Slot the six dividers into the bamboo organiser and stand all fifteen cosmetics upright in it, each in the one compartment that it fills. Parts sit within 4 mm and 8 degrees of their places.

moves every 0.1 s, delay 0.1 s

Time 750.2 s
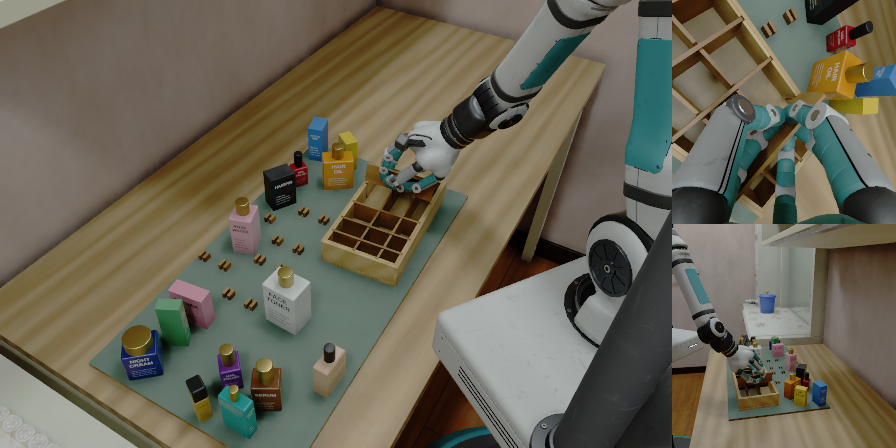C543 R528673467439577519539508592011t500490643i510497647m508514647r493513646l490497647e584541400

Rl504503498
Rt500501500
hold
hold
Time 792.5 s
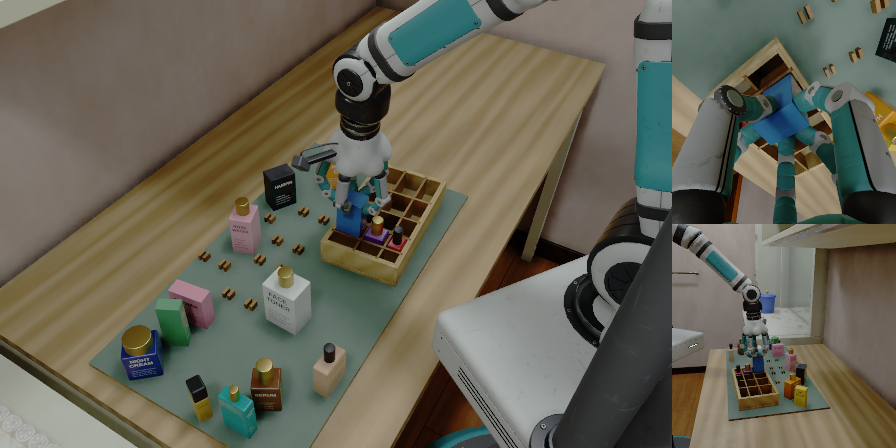C543 R510664441497599510544493590024t500477646i526492645m508516644r492516644l472491646e576539385

R500508504496500499500
R500512508493500499500i465511475m505474488r497471485
R500514508492500499500
R500514506493500499500
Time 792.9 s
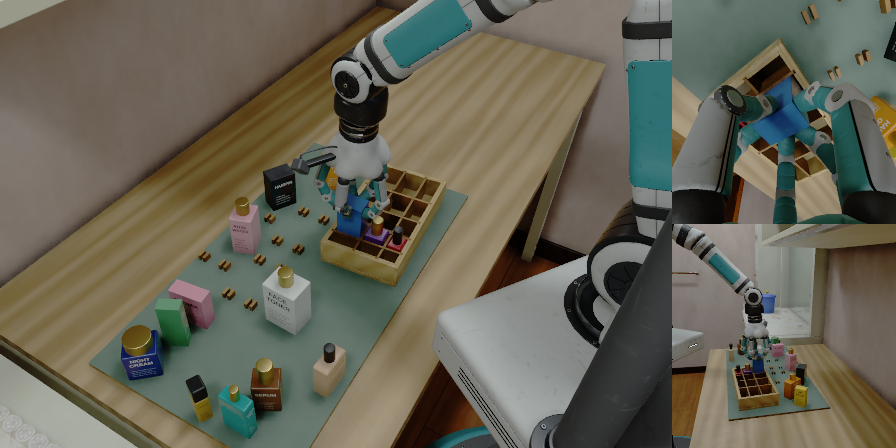C543 R510667442498600505543496590024t500477646i526492645m508516644r492516644l472491646e572540388

R500512503496500500500
R501510501498500500500t500521488i472509483m501480491r500478489l528507484
Rt500507497i489503496m500494498r501493497l510502496
R501501500t500499500i500500501m501500500r499500500l500500501
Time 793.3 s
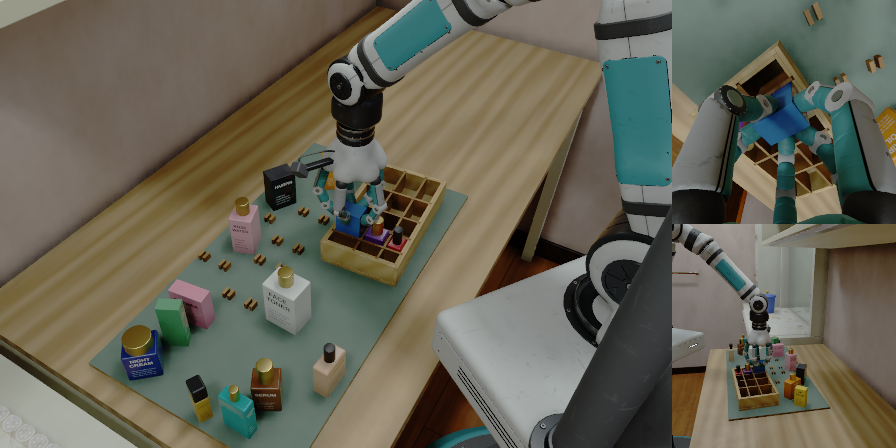C543 R509673443499600498543503590024t500477646i527492645m508517644r492516644l472491646e568543394

R501499500500500500500i501500500m501500500r499500500l499500500
Rm501500500r499500500
Rt500500499i500500499m501500500r499500500l500500499
Rt500498499i502499499m503502500r497502500l498500499
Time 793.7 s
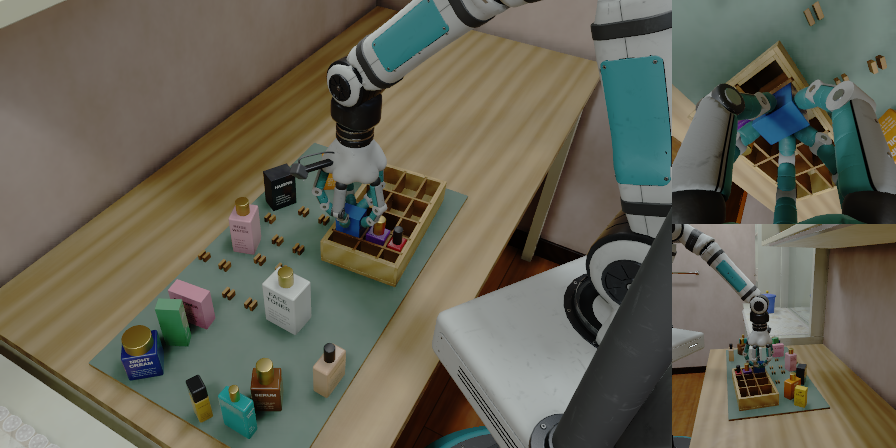C543 R509673443499600497543503590028t500474647i529491646m508518644r491518645l469490646e567543394

Rt500492500i506498500m508508501r492507501l494498500
Rt500491499i509497500m512510501r488511500l492497500
Rt500493500i506498501m509507502r491508501l491497501
Rt500498500i502499500l495499500
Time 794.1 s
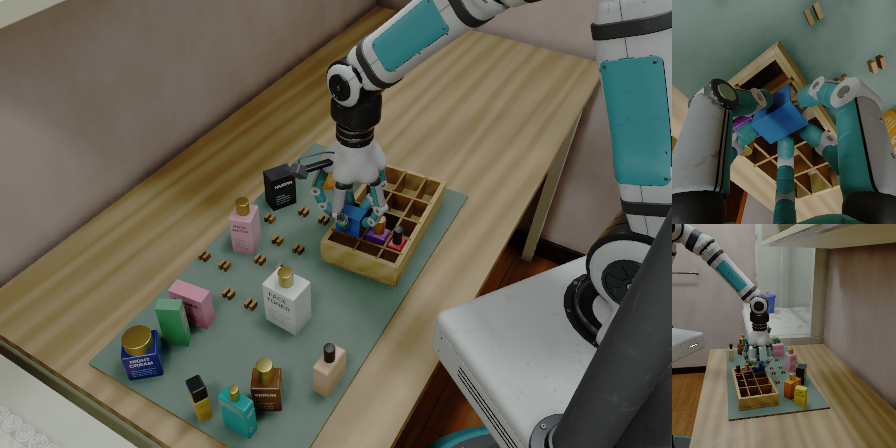C543 R509673443499600497543503590042t500468646i533489646m515524645r485523645l466488646e567543394

Ri499500500l499500500
Ri498501501r500500501
Ri497501501r500500501l501501501
Ri497501500
hold
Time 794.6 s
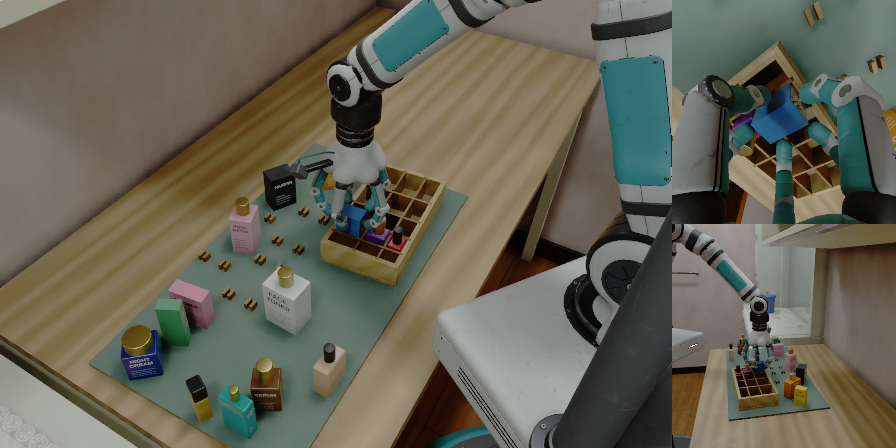C543 R509673443499600497543503590052t500466646i534489647m520527646r480528647l462487646e567543394

hold
Ri499500500
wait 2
R501492499
R500484497t500501500i499500500m499499500r501498499l502502499
R497478489t500504500i496502500m497496500r503495499l506502499
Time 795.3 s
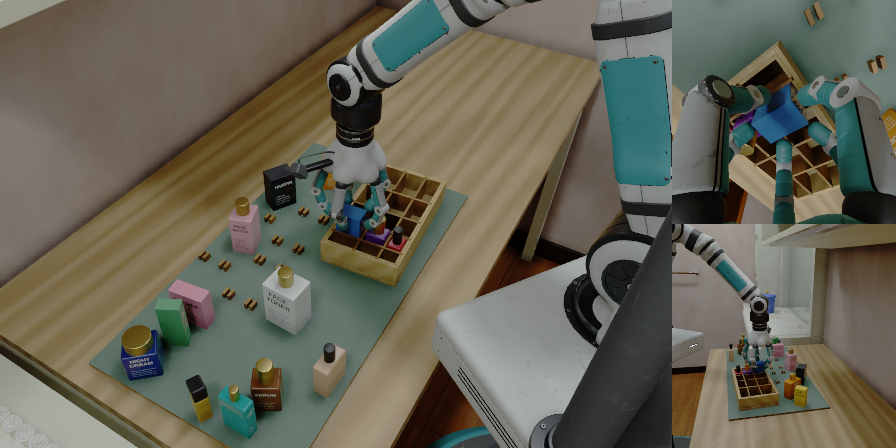C543 R509672443499600497543503590052t500466646i532489646m520527646r480528647l462487647e568543394

R493476480t500508500i492503500m495494500r505493500l509503500
R487478467t500510500i490503500m494492500r506491500l511503500
R482480457t500511500i489504500m493491500r507491500l511503500
R479483451500500500500t500509500i493502500m494492500r503496500l511504500
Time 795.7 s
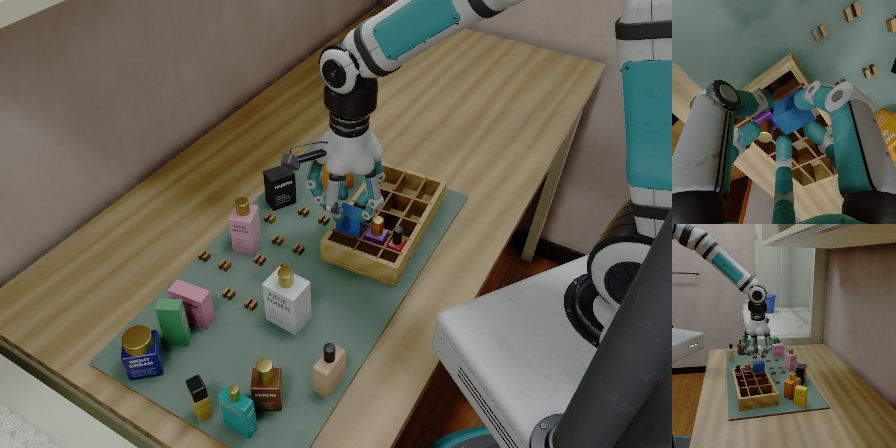C543 R506663435499600498543502590038t500473646i526492647m516522647r484522647l470490647e572540387

R478486450t500504500i495502500m497496500r503496500l510503500
R478489449500500500500t500503500i496501500m498497500r502497500l505502500
R478491448t500501500i499500499r501499499l501500499
R478493448t500506498i492502496m495493496r504494496l507502496
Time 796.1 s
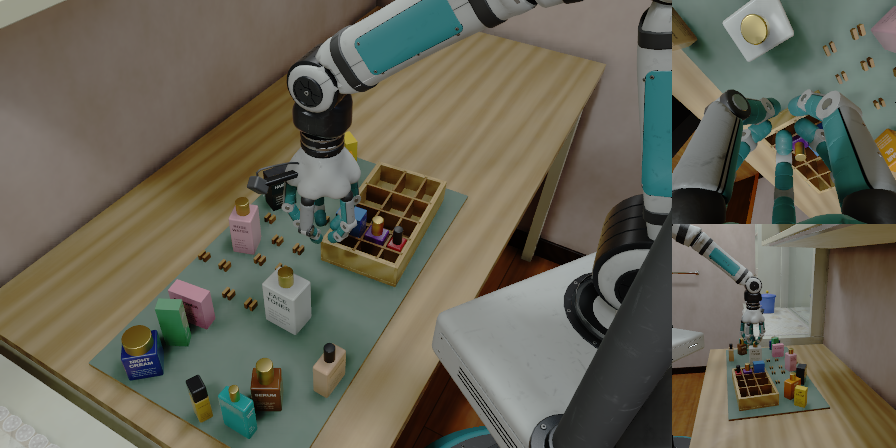C543 R496657414500600499543501590023t500481646i519494647m511516647r488516647l481494647e574539379

R478495448500500500500t500501500i499500500m500499500r501499500l502501500
R478497448t500503498i495502498m497495497r503496498l505502498
R478499447t500506496i490503495m494492495r506492495l510503495
R478500448t500498501i502500501m501502501r499501501l499500501
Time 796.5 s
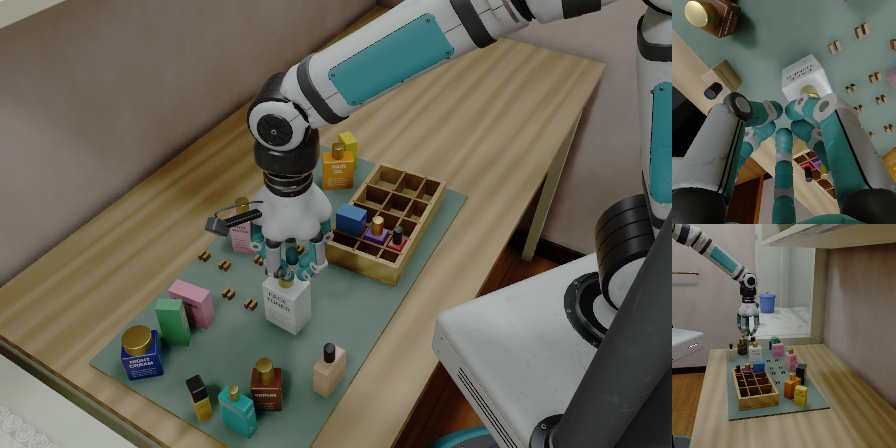C543 R487655394500600500543500590015t500484646i515495645m509512645r490513645l484495645e571539375

R477502448500499500500
R478505449
R479509451
R482513459
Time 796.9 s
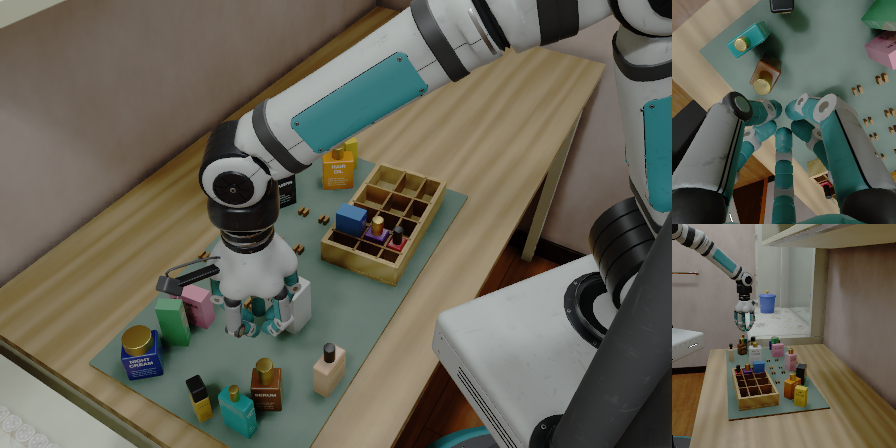C543 R476656369501600501543499590017t500483646i516495646m509513646r490513646l484495646e564541370

R486515468
R492515481
R497512491
R500507497
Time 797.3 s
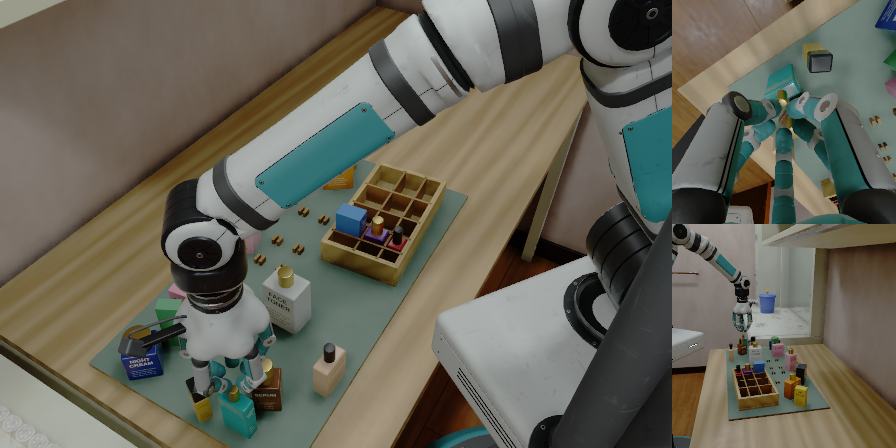C543 R470662355501600500543499590019t500482647i517495646m510514646r490514646l483495646e555545366

hold
hold
hold
hold
hold
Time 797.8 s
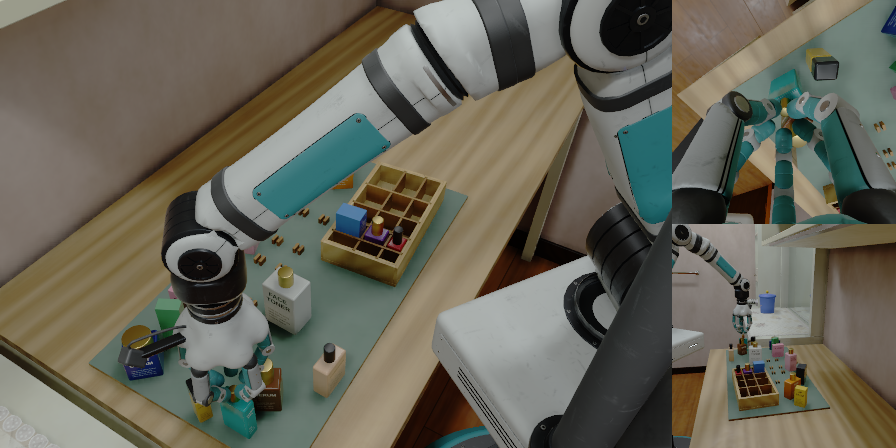C543 R470664354500600500543500590019t500482647i517495646m510514646r490514646l483495646e554545365

R501499501
hold
R501500501
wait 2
R501505500
R500511500t500502500i499500500m500499500r501499500l501500500
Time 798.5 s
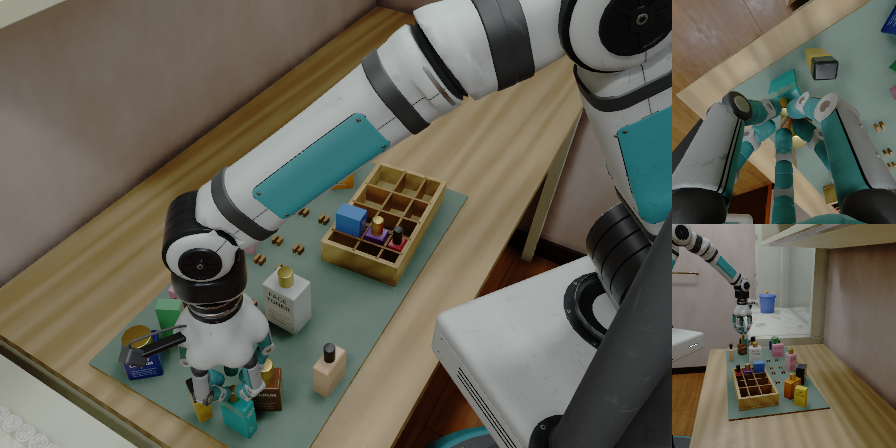C543 R470665355500600500543500590019t500482647i517495646m510514646r490514646l483495646e554545365

R500514500t500505500i496501500m498497500r502497500l504501500
R501511500
R502506501t500505500i495501500m497497500r503497500l505501500
Rt500505500i495501500m497496500r503496500l505501500
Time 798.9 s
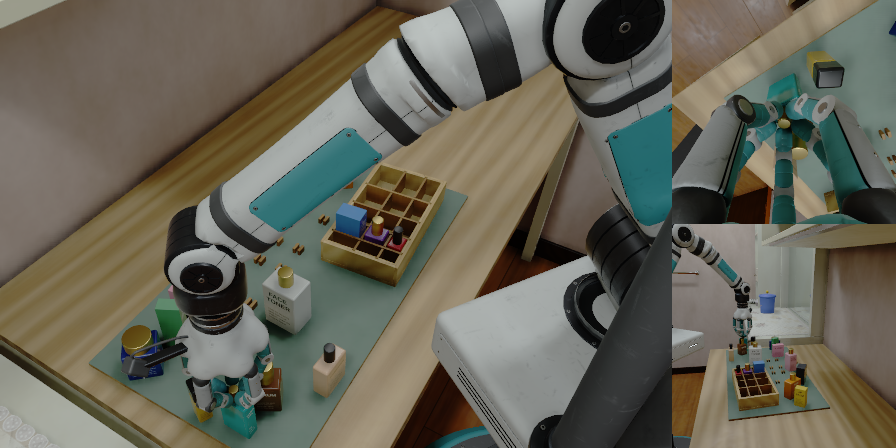C543 R469670354501600500543500590013t500486647i515495647m509512646r491512646l486496647e551547365

R501499500t500500499i495501500m500501500l505502500
Rt500505497i493502496m496494496r504494496l507502496
Rt500515490i480507485m487483485r512483485l520507485
Rt500524483i469510473m481473474r518474474l530510473
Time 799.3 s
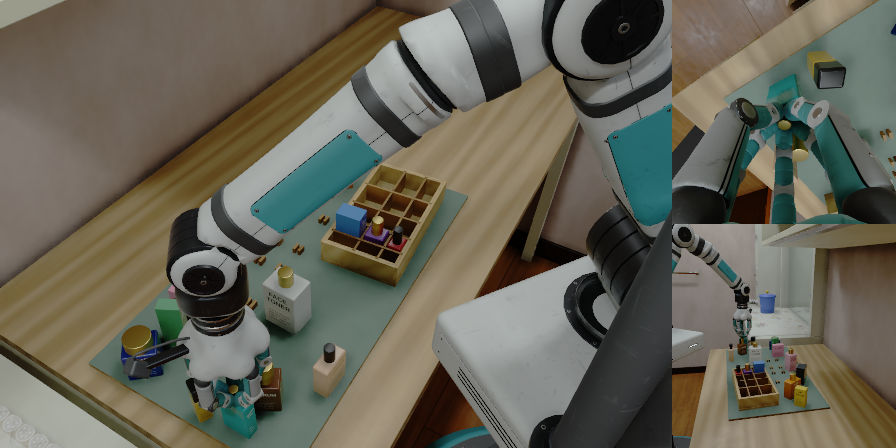C543 R470670354500600500543500590011t500487647i513496648m508512647r492511648l488496648e551547365

R501498500t500525482i467511471m480472472r520473472l532511471
R501491500i468510472m481473473r519474473l531510472
R501481501t500523484m481473474
R500469501l531510474
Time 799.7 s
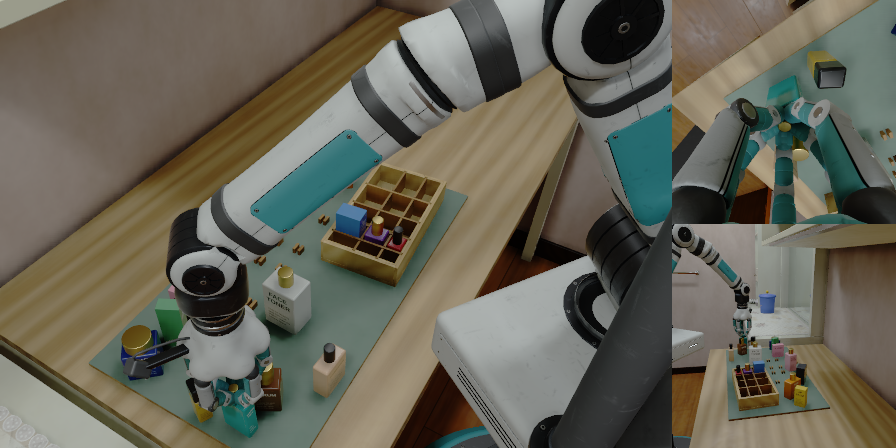C543 R470669354500600500543500590007t500489645i511497646m507510645r493510645l490497645e552547365

R500459501r519474474
R502456503
R505458508
R509463520501499499500
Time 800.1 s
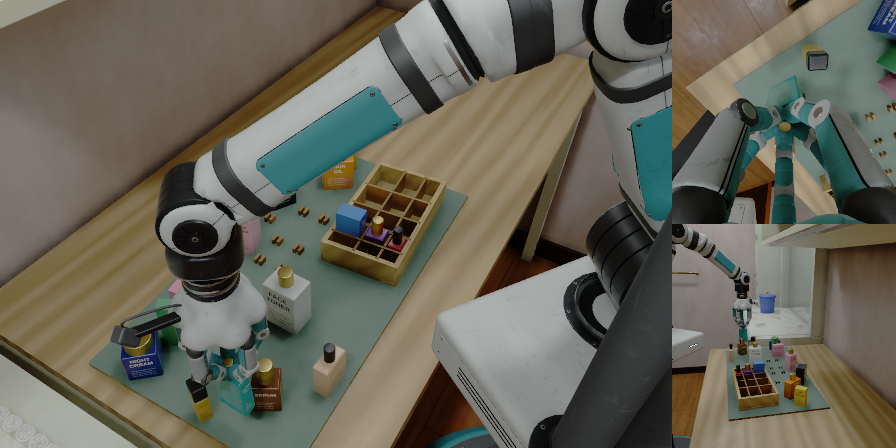C543 R470654355500600500543500590007t500489645i511497646m507510645r493509645l490497646e559543366

R514468532502499498500
R518475542502499497500
R521482547501498497500
R522488550502498497500
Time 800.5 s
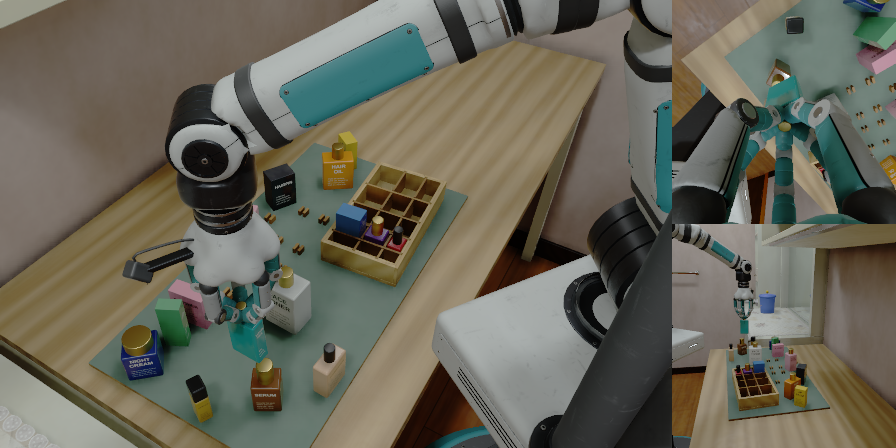C543 R475640367502600501542498591007t500489645i511497646m507510645r493509645l490497646e568540369

R522491551502499497500
R522495551502499497500
R522498551502498497500
R522502550502498497500
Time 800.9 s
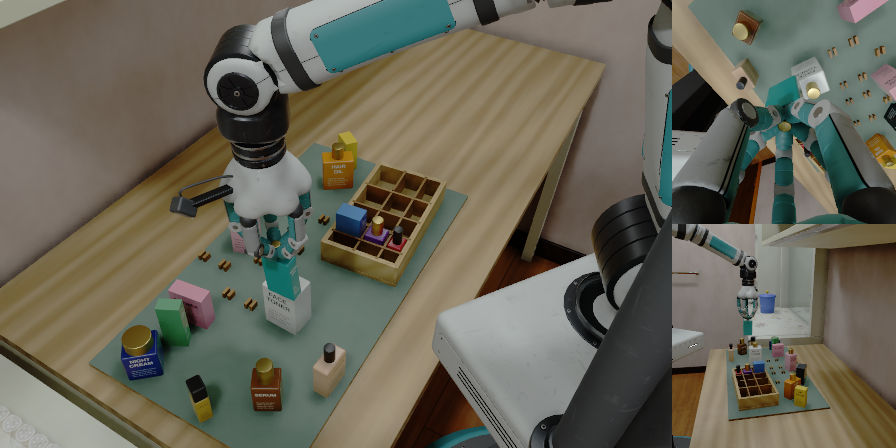C543 R484637389506600503539495592007t500489645i511497646m507510645r493509645l490497646e575538373

R522504550502499497500
R522507550503499498500
R522510550503498498500
R522515548502498497500
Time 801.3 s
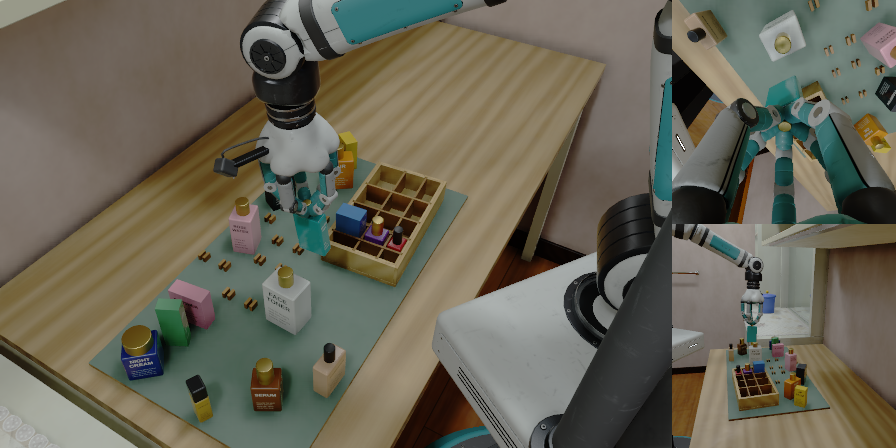C543 R493639410510599506537491592007t500489645i511497646m507510645r493509645l490497646e577538376

R520520545502499497500
R516526536502499498500
R511528526
R507525514501499499500
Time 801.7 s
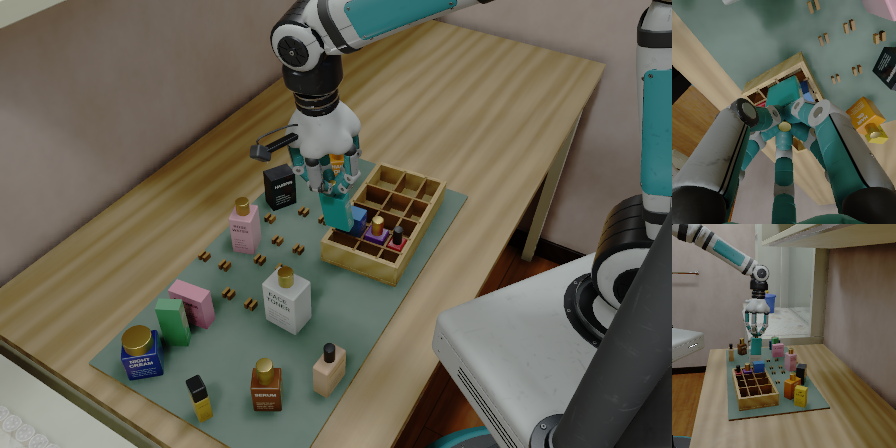C543 R501647429513599507535488593007t500489645i511497646m507510645r493509645l490497646e573539381

R503518505
R501508500
hold
hold
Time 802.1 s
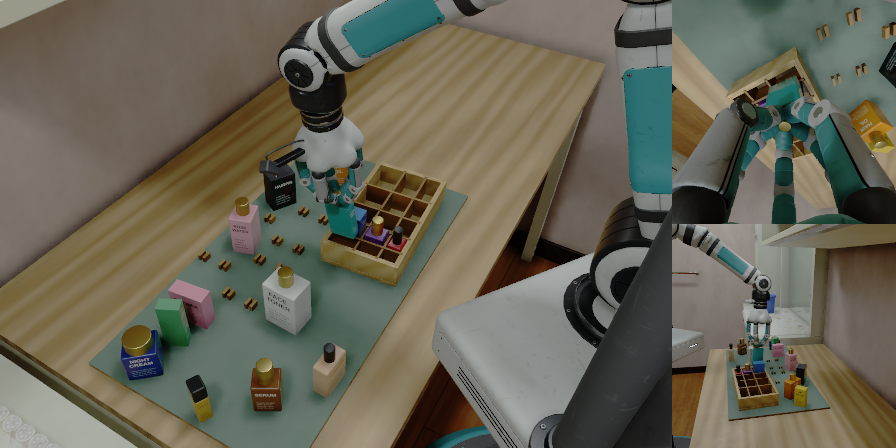C543 R503655433514599508534488593007t500489645i511497646m507510645r493509645l490497646e570540384

hold
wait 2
R502499499
hold
hold
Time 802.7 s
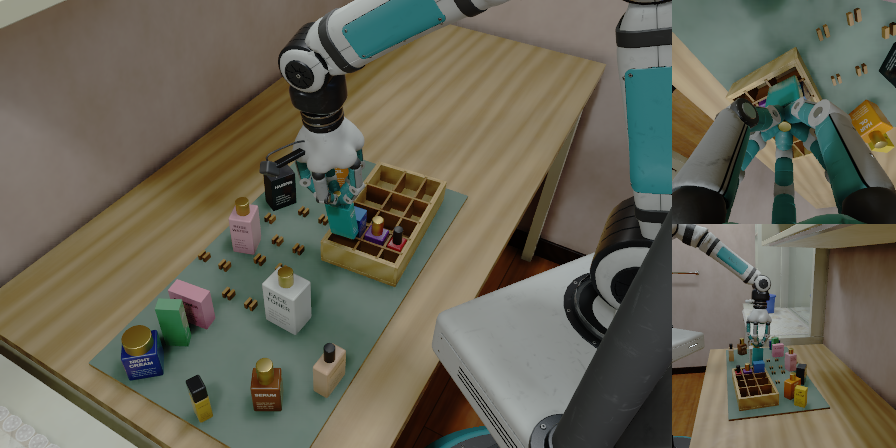C543 R503655433514599508534487593007t500489645i511497646m507510645r493509645l490497646e570540384

hold
R503502500500497501500
R504505500499495502500
R504504500
R502502500
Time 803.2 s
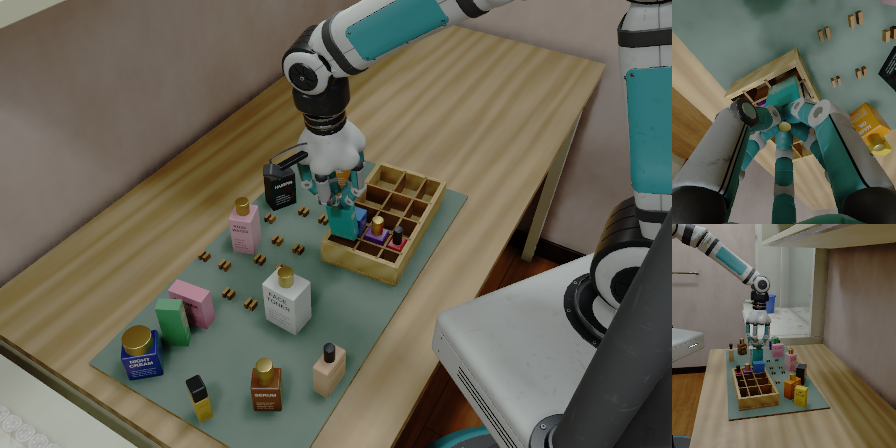C543 R503656433513599509531488594007t500489645i511497646m507510645r493509645l490497646e570540384

R501502499i468510471l531510473
R501503499
R498503498
R495502498500500501500
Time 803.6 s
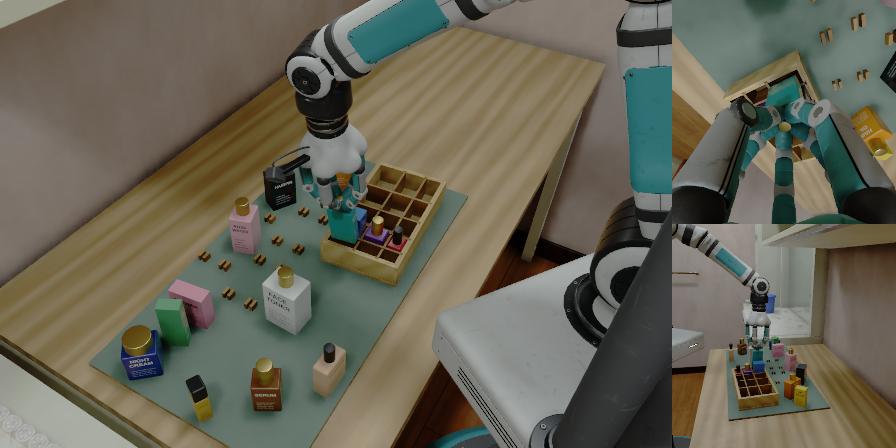C543 R504658433512599508530489595007t500489645i511497646m507510645r493509645l490497646e570540384

R496502498
R501503500499500502500
R506507503497500504500
R510510505496500506500
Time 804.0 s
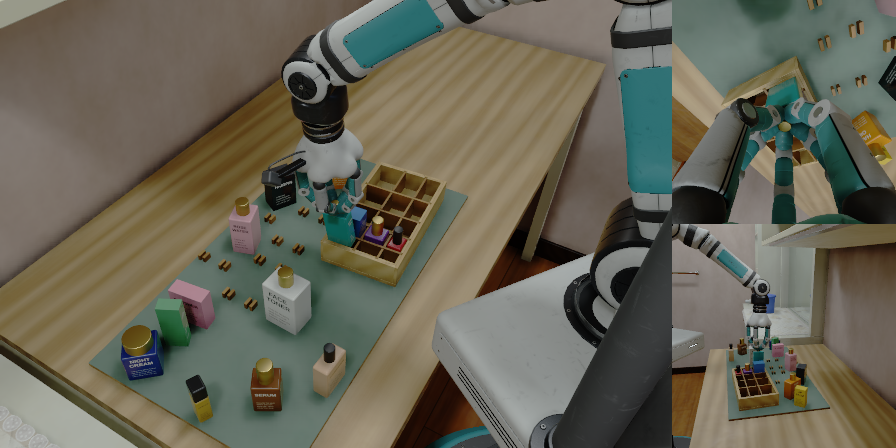C543 R502660432511599508530490595007t500489645i511497646m507510645r493509645l490497646e569541385

R510513505495500508500
R509514504496500508500
R506512502497500505500
R503509501t500517489i474508480m485479483r515479482l525508481
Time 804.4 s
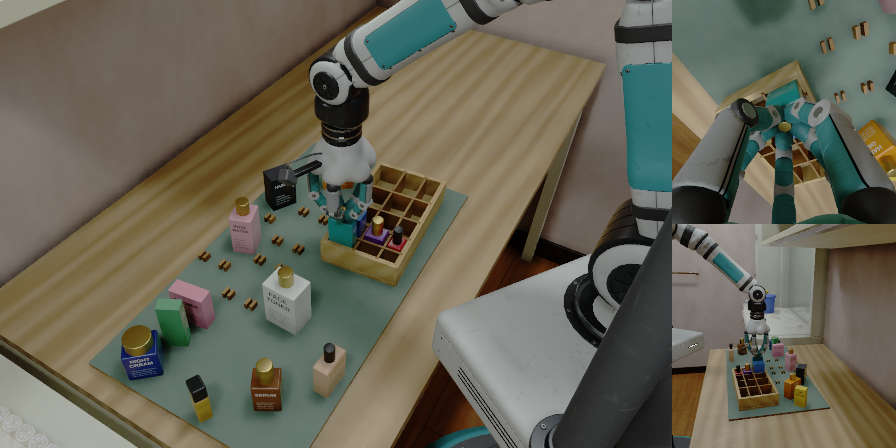C543 R505665434501600501531499595007t500489645i511497646m507510645r493509645l490497646e571541387

R501505500499500501500t500506497i490503494m495492495r506492495l509503495
R501502499t500499500i501500500m500501500r500501500l499500500
R502500499
Rt500500499m500500499r500500499l500500499
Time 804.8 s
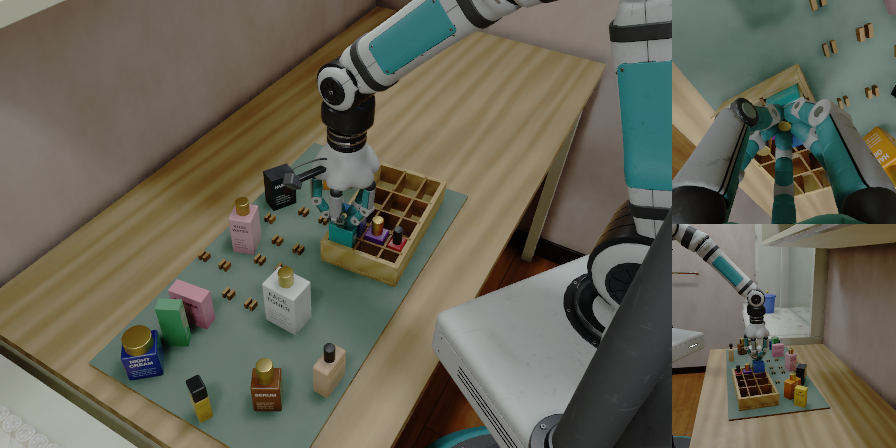C543 R506668435499600499531501595009t500488646i512496646m508511646r493510646l489496646e570541388

Rt500500499i500500499m500500499r500500499l500500499
Rt500499499i501500499m501501499r499501499l499500499
R501498500i500500499r500500499l500500499
R501491500t500495500i504498500m503503500r497503500l495498500
R499483497t500491501i508497501m505507501r495507501l492497501
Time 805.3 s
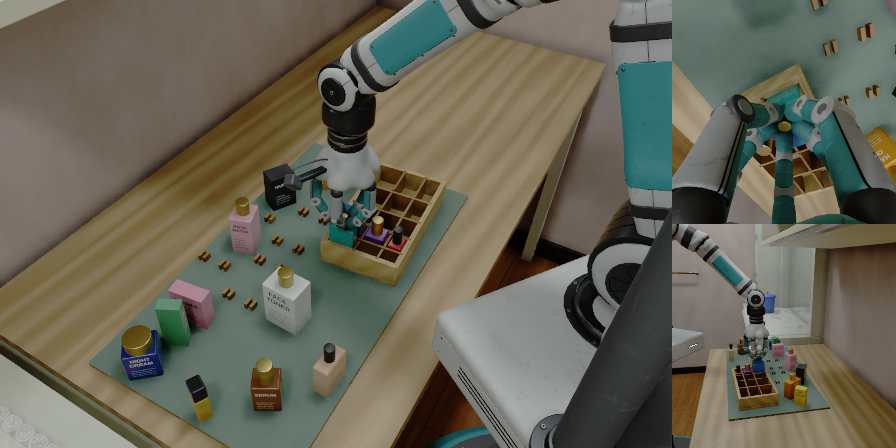C543 R506669435499600499531501595013t500486645i514496646m509512645r492512645l487496646e570541388

R494478489500503500500t500488501i511496501m507509501r493509501l489496501
R487478478500505500500m505507501l491497501
R479481466500508500500
R473484457500511500500
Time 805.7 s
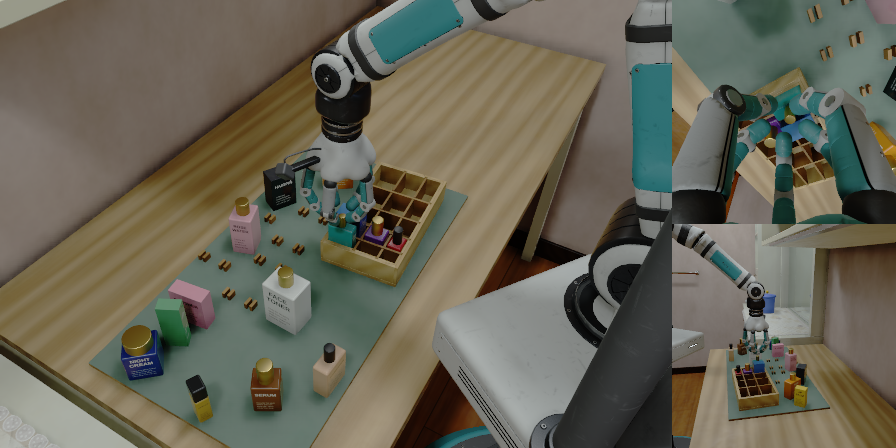C543 R503661430499600499534501594033t500475646i523493646m515520646r486519646l478493646e573539384

R469488453500513500500
R468492451500513500500
R468496450499513500500
R468499449499513500500
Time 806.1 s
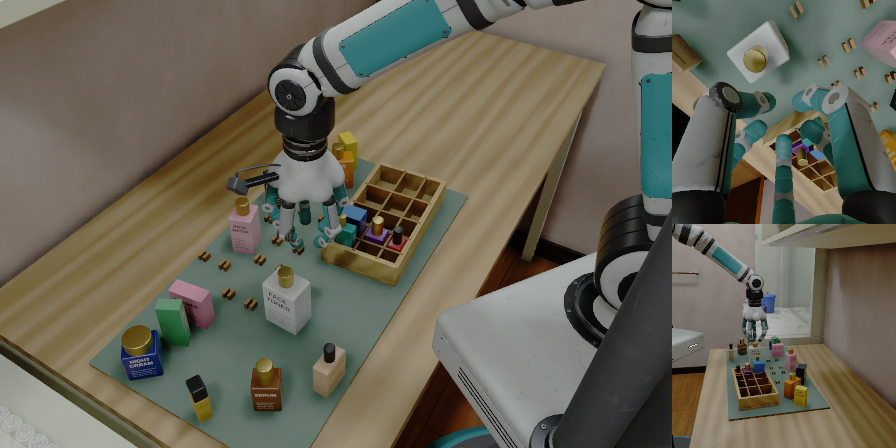C543 R491656413499600501548500588036t500474646i525492647m516521646r485521646l475492647e571539379

R468501450499513500500
R468503450499513500500
R468505450499513500500
R469508450500513501500
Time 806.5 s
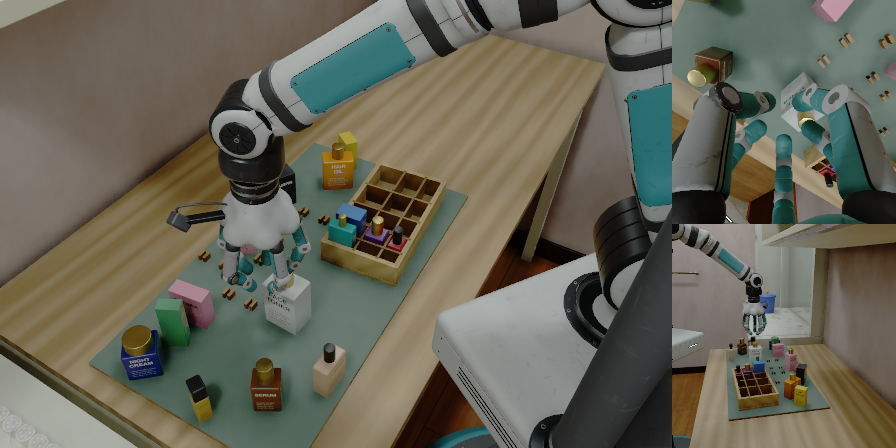C543 R475656389500600500566500575037t500474646i525492647m516521646r485521646l475492647e563542375

R469511452500513501500
R470514454499513501500
R474518461499511500500
R481520469499508500500
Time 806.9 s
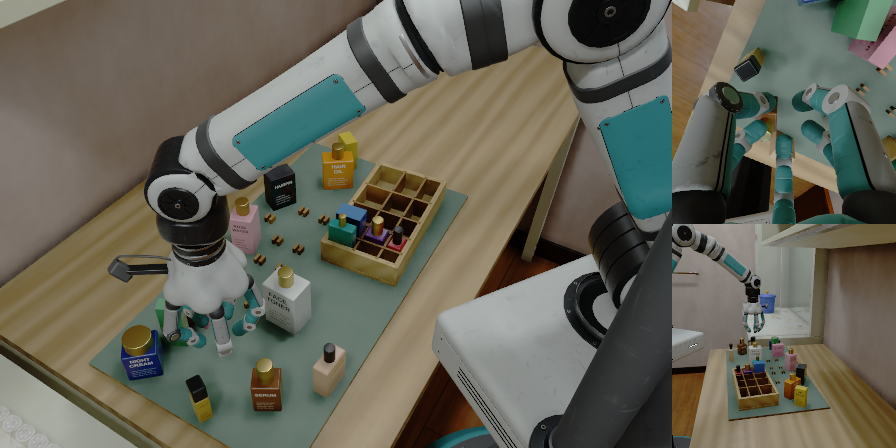C543 R462661368500600501579499561037t500474646i525492647m516521646r484521646l475492647e550547370

R489518481500505501500
R495514491
R499507498
hold
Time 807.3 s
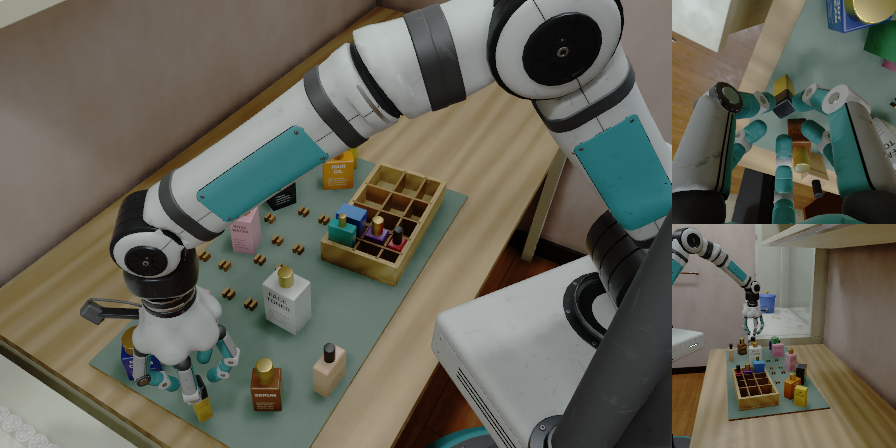C543 R456669359500600501584499554037t500474646i525492647m516521646r484521646l475492647e543552366

hold
R501506500499498500500
R501513500499497500500t500501500i498501500m499499500r501499500l502501500
R501516501t500504500i495502500m497497500r502497500l505502500
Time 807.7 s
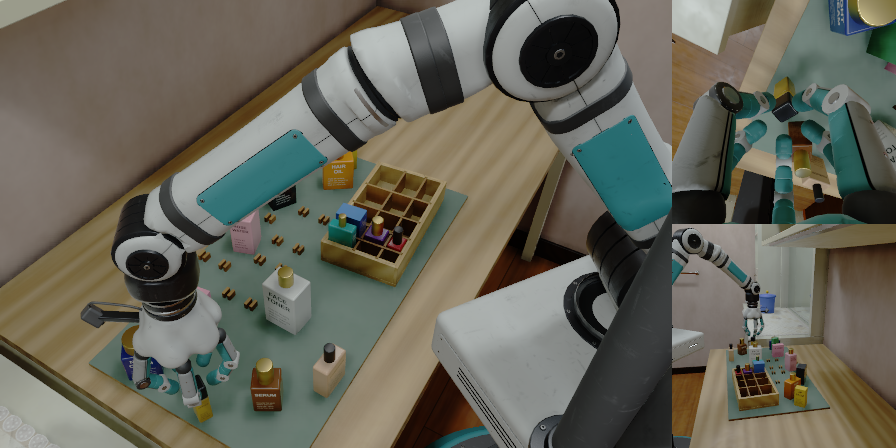C543 R456670359500600500583500555037t500474646i525492647m516521646r484521646l475492647e542553366

R501512501
R501506500t500504500i495502500m497496500r503497500l505502500
Rt500504500i495502500m498496500r503497500l505502500
Rt500504500i495501500m498496500r503497500l505501500
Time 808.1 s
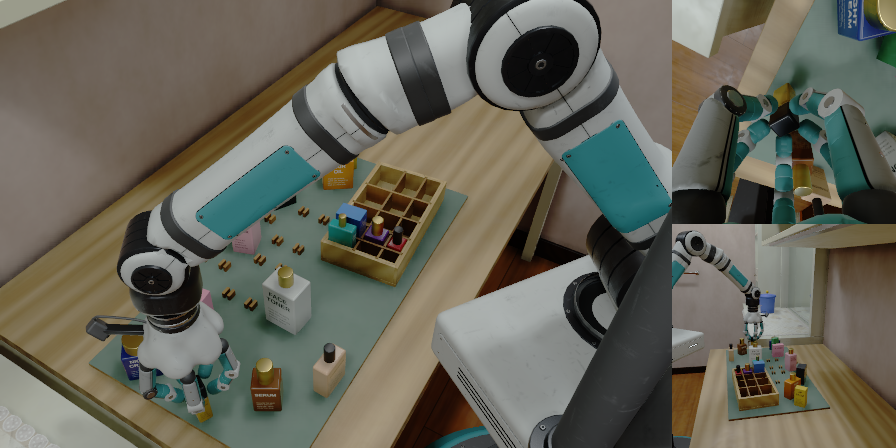C543 R456676359500600500582500557029t500477646i521493647m513519646r486519646l479493647e539555366

Rt500504500i499500499m497496500r502496500l501500499
Rt500504500m500500499r499500500l500500499
R501500500t500504501i500500499m500501500
Rt500503498i492503496m496494496r504494496l508503496
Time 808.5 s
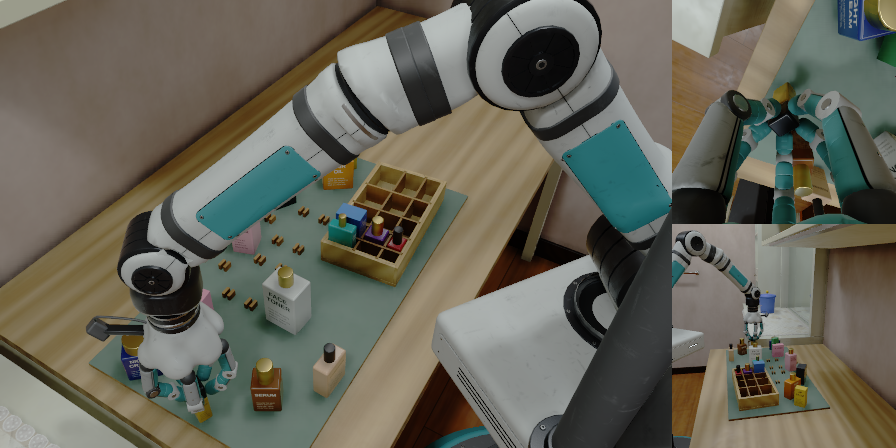C543 R456676359500600500582500557023t500482646i520493647m511516647r488516647l480493647e539555366

Rt500512492i478507488m487481488r513482488l522507488
Rt500521485i468510477m480472477r520472477l533510477
Rt500524484i466511474m480471475r520472476l535511474
R501498500t500523484m484473477r516474478l534511474
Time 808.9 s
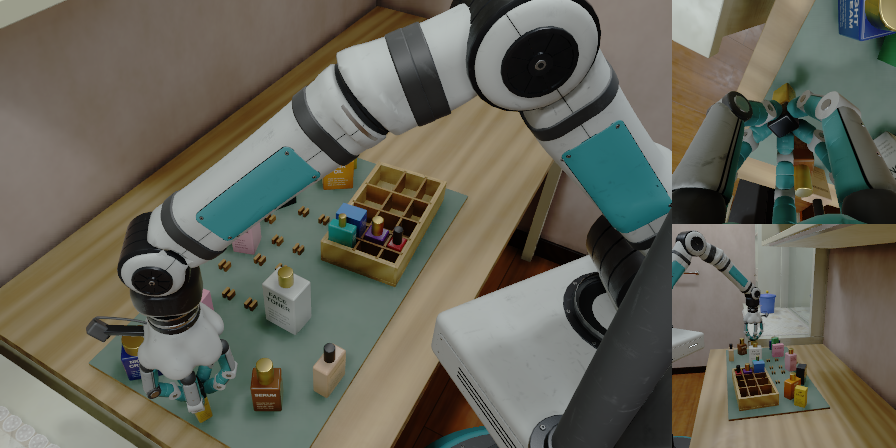C543 R456676359500600500582500557018t500483646i518494646m509514645r491515645l482494646e539555366

R501491500m486473478r514474479
R502482501
R505473505500499500500r513474479l534510474
R510467510499498500500
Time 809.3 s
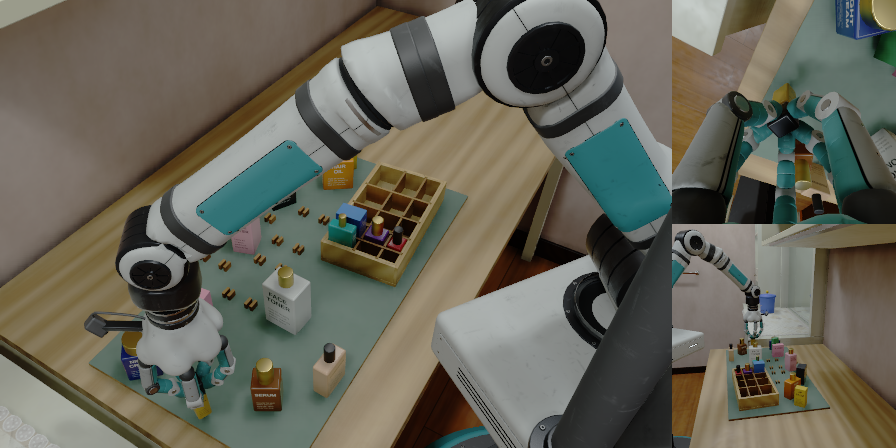C543 R456672359500600500582500557015t500484645i518494646m507514645r493514644l483495646e541553366

R520466519499496500500
R528469527498494499500t500524483i466510474m487472478r512473479
R533474533498493499500
R535478536497493499500
